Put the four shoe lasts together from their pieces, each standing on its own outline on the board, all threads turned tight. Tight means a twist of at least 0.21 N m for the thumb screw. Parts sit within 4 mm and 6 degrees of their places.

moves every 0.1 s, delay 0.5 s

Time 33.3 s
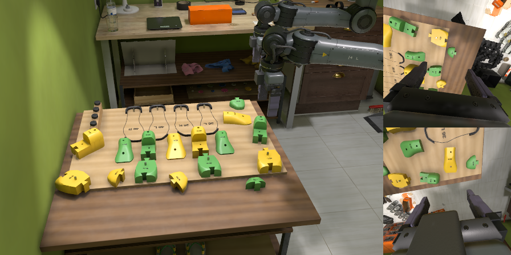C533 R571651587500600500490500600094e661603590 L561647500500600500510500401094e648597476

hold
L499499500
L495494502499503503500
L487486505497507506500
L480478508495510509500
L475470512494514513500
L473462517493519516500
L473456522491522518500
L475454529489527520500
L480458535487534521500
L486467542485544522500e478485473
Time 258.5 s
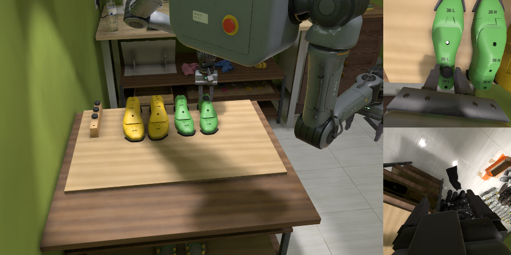C533 R653684515500600500572500430094e585636455 L519699608500600500400500498035e452598596

L500500500
L500500500500500500465
hold
L500500500
hold
hold
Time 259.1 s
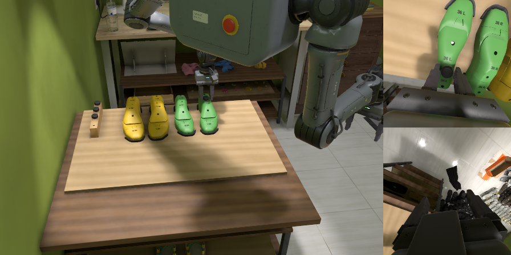C533 R653684515500600500572500430094e585636455 L519698608500600500401500487035e452599596

hold
L500500500500513500500
L500500500500536500500
L500500500500552500500
L500500500500557500500
L500500500500557500500
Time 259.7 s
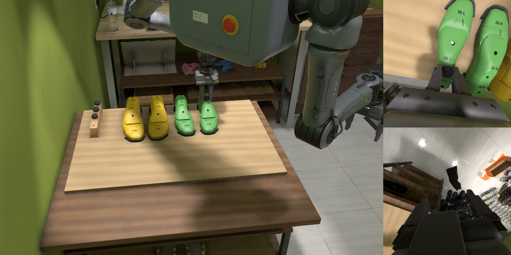C533 R653684515500600500572500430094e585636455 L519698608499600500401499487026e452599596

L500500500500557500500
L500500500500557500500
L500500500500557500500
L500500500500558500500
L500500500500558500500
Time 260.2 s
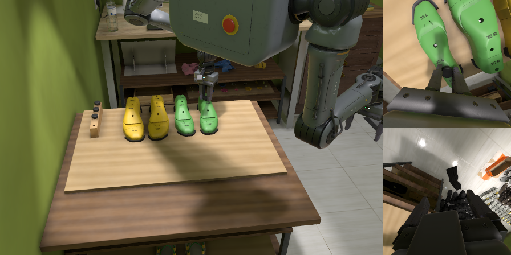C533 R653684515500600500572500430094e585636455 L519698608500600500422499562026e453596598

L500500500500557500500
L500500500500557500500
L500500500500557500500
L500500500500557500500
L500500500500558500500e504493507
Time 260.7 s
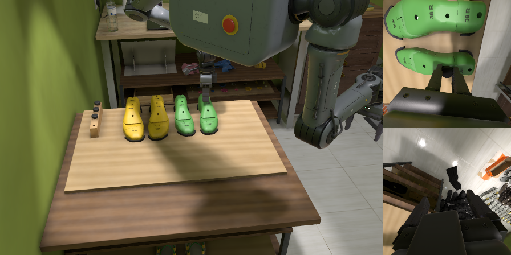C533 R653684515500600500572500430094e585636455 L519698608500600501519499598026e454593601

L500500500500557500500
L500500500500557500500
L500500500500558500500
L500500500500557500500
L500500500500557500500
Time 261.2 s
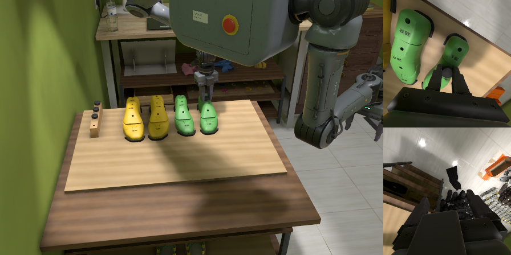C533 R653684515500600500572500430094e585636455 L519699608500600500596500528026e455590603

L500500500500558500500
L500500500500557500500
L500500500500557500500
L500500500500558500500
L500500500500557500500
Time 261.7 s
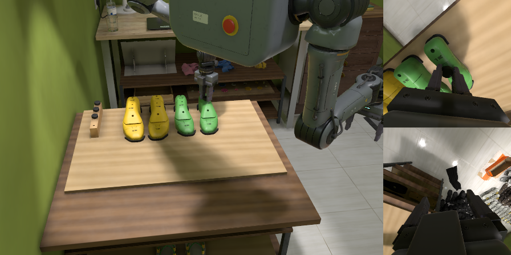C533 R653684515500600500572500430094e585637455 L519699608500600500569500428026e457587606

L500500500500557500500
L500500500500545500500
L500500500500521500500
L500500500500505500500
hold
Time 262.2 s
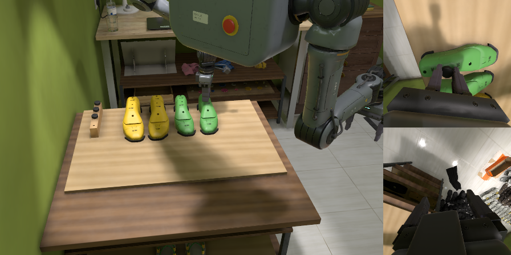C533 R653684515500600500572500430094e585637455 L519699608500600500467500405026e459585608

hold
L500500500500500500510
L500500500500500500509
hold
hold
hold
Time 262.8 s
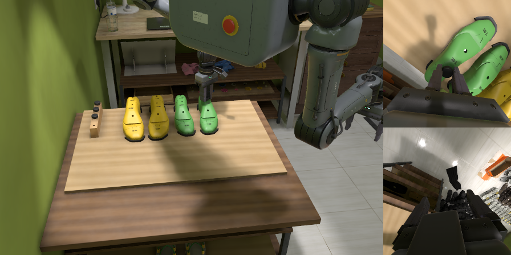C533 R653684515500600500572500430094e585637455 L519699608499600500425500434026e459584609

hold
L500498500500487500500
L500494500500465500500e497496500
L499491500500450500500
L500490500500445500500
L500493500500456500500
L500497500500479500500
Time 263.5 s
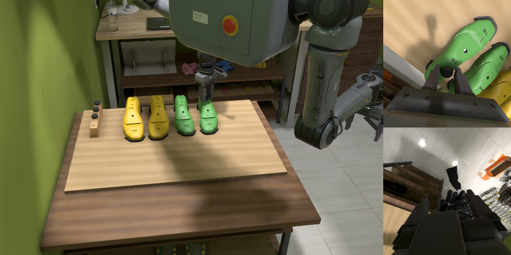C533 R653684515500600500572500430094e585637455 L519698608500600500431500428035e459584609

hold
hold
L500500500500477500475
L500500500500453500500
L500500500500445500500
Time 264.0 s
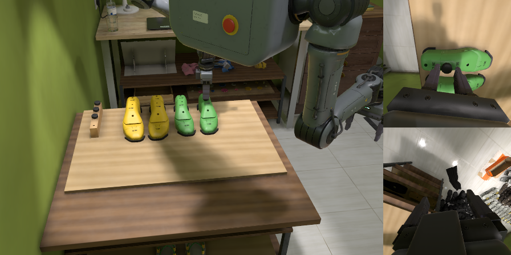C533 R653684515500600500572500430094e585636455 L519694608500600500500500400035e457583608

L500500500500445500500
L500500500500445500500
L500500500500444500500
L500500500500444500500
L500500500500445501500
